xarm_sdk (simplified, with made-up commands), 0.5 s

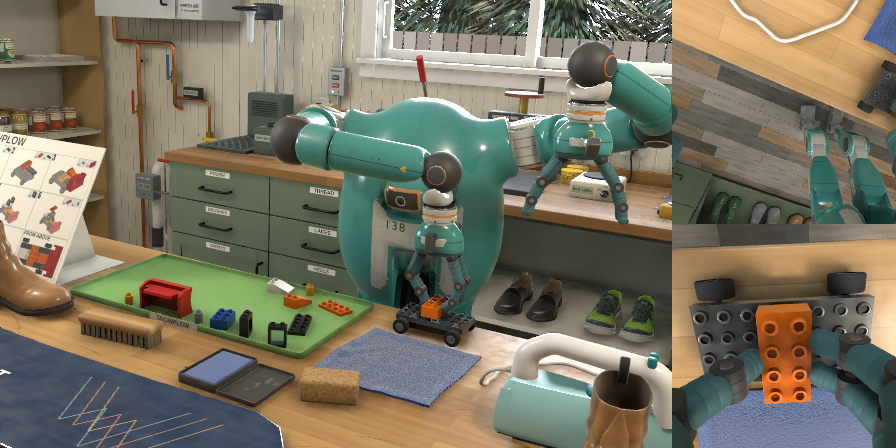R 454 57 62, 0 3 -100, 34 94 3, 25, tips 0 -20 145, 12 22 146, -12 22 146. L 493 272 254, 0 1 -100, 0 -100 -1, 126, tips 0 75 145, 12 -74 147, -12 -74 147. Base. Camera 1728 71 541, -95 -15 -26, -17 99 4
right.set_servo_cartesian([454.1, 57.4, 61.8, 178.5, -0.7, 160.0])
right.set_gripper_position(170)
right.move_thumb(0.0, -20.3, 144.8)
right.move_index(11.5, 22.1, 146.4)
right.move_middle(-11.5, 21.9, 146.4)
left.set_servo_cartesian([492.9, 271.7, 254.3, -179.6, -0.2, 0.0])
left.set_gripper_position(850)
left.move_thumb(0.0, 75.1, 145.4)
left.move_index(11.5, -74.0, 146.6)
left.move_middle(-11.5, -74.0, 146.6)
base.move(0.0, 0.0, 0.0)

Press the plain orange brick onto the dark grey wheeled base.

right.set_servo_cartesian([453.6, 56.5, 58.0, 178.5, -0.7, 160.0])
right.set_gripper_position(71)
right.move_thumb(0.0, 5.7, 132.8)
right.move_index(11.5, -0.2, 138.0)
right.move_middle(-11.5, -1.1, 137.4)
left.set_servo_cartesian([492.9, 271.8, 254.3, -179.6, -0.1, 0.0])
